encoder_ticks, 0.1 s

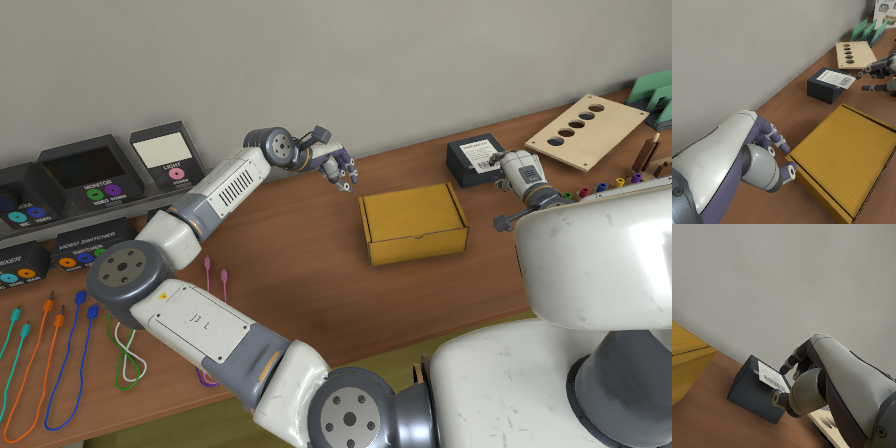R joints 96 39 -124 113 -19 -66 121, 644 -105 101, 75 15 -64, 63 12 76, 12, tips 15 27 124, 15 66 125, 6 43 75, -9 40 66, -21 39 59. L joints 102 61 -101 94 115 -48 15, 592 224 158, -16 -44 -88, -94 34 0, 5, tips 16 -32 123, 17 -60 123, 7 -44 72, -10 -40 64, -21 -39 58. Torso joints 587. Base. Camera -57 184 736, 68 10 -73, -1 -99 -14
3141,2490,640,3338,1837,1299,3425,12,15,27,124,15,66,125,6,43,75,-9,40,66,-21,39,59,3213,2742,902,3116,3353,1505,2213,5,16,-32,123,17,-60,123,7,-44,72,-10,-40,64,-21,-39,58,587,0,0,2048

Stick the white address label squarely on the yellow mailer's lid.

3085,2489,629,3285,1718,1280,3488,13,15,27,124,15,66,125,6,43,75,-10,40,65,-21,39,59,3214,2743,899,3119,3353,1507,2214,18,15,-23,124,15,-69,125,6,-44,75,-10,-40,67,-21,-39,60,588,0,0,2048
